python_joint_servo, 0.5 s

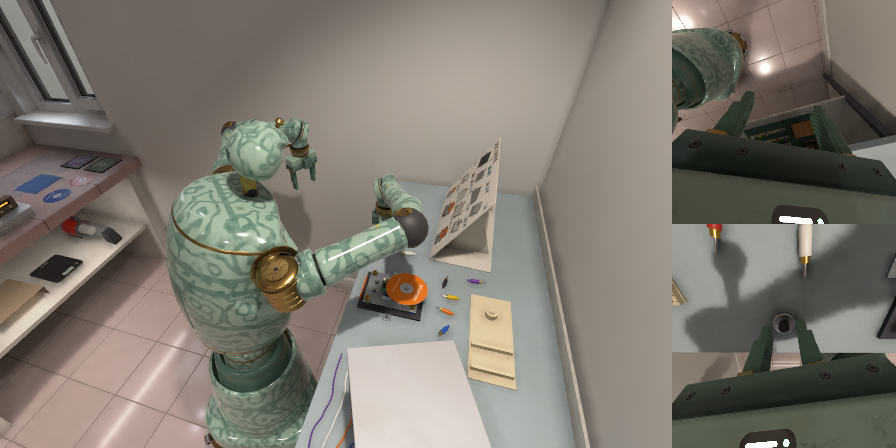R joints 118 13 -110 88 -102 88 77, 533 -29 34, 0 0 -100, -53 -85 0, 30. L joints 123 75 -91 132 146 -122 24, 392 313 133, 1 0 -100, 97 24 1, 72. Torso joints 200. Base. Camera -6 -783 857, 33 70 -63, 88 -47 -5
right.servo_j([2.055, 0.220, -1.919, 1.534, -1.778, 1.535, 1.352])
right.gripper.move(0.030)
left.servo_j([2.144, 1.317, -1.589, 2.305, 2.546, -2.135, 0.413])
left.gripper.move(0.072)
torso.move(0.200)
base.move(0.000, 0.000, 0.000)

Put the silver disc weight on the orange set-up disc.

right.servo_j([2.033, 0.217, -1.926, 1.534, -1.793, 1.516, 1.367])
